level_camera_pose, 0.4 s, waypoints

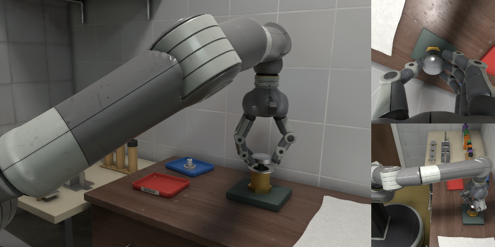R 200 248 805, 0 100 0, -99 0 12, 50, tips 0 -37 176, 30 29 177, 0 36 178, -30 29 177. Base. Camera 369, 0 20 98, 100 -1 0
R550562451500600500401500512050t500500500i500500500m500500500r500500500 B500500500

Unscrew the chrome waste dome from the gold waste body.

R550562451500600500403500477059t500495500i500506500m500506500r500506500
